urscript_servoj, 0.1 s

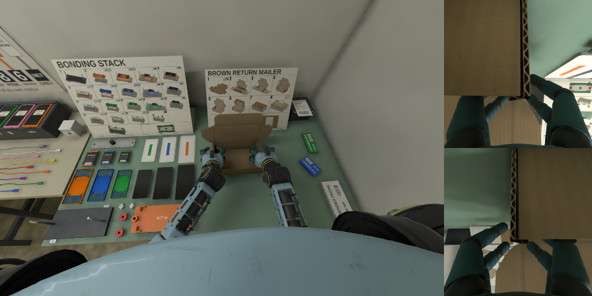R joints -26 -5 -2 114 -10 -35 -84, 456 -222 910, 80 -5 -60, 7 100 0, 30, tips 18 -23 131, 19 23 131, -19 23 131, -19 -22 131. L joints -6 -5 -39 92 -45 -49 -40, 476 -10 909, 80 -5 -60, 6 100 0, 30, tips 18 24 132, 19 -23 131, -19 -24 131, -19 22 131. Torso joints 853. Base. Head -7 59. Camera 119 -9 1538, 51 -6 -86, -12 -99 0
servoj([-0.4496, -0.0869, -0.0329, 1.9823, -0.1735, -0.6125, -1.4654]) # right
rq_move(185) # right
set_thumb([0.018, -0.023, 0.131]) # right
set_index([0.019, 0.023, 0.131]) # right
set_middle([-0.019, 0.023, 0.131]) # right
set_ring([-0.019, -0.022, 0.131]) # right
servoj([-0.1004, -0.0842, -0.6830, 1.5980, -0.7773, -0.8589, -0.7067]) # left
rq_move(186) # left
set_thumb([0.018, 0.024, 0.132]) # left
set_index([0.019, -0.023, 0.131]) # left
set_middle([-0.019, -0.024, 0.131]) # left
set_ring([-0.019, 0.022, 0.131]) # left
set_torso([0.853])
set_base([0.000, 0.000, 0.0000])
set_head([-0.1192, 1.0296])

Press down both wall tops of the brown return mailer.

servoj([-0.4105, -0.0803, -0.0409, 2.0606, -0.1568, -0.8101, -1.4832]) # right
rq_move(184) # right
set_index([0.019, 0.024, 0.131]) # right
set_middle([-0.019, 0.024, 0.131]) # right
set_ring([-0.019, -0.023, 0.131]) # right
servoj([-0.0839, -0.1067, -0.6749, 1.6870, -0.6488, -1.0070, -0.8564]) # left
set_thumb([0.018, 0.023, 0.132]) # left
set_middle([-0.019, -0.023, 0.131]) # left
set_ring([-0.019, 0.023, 0.131]) # left
set_base([0.000, 0.000, -0.0001])
